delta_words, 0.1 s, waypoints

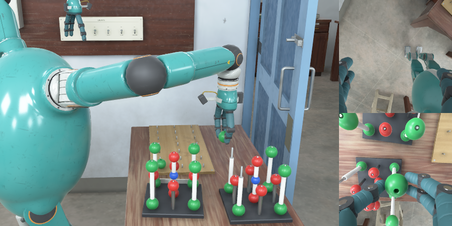R 166 464 1089, 0 100 0, -16 0 99, 28, tips 0 -23 145, 12 22 146, -12 22 146. L -397 268 1716, 0 100 0, 61 0 -79, 126, tips 0 75 145, 12 -74 147, -12 -74 147. Base. Camera 657, 0 34 94, 100 -1 0

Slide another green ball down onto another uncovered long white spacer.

R right 20 up 1 near 75 cw 1 close 15t500507498i500495499m500494498 L up 1 B500500500
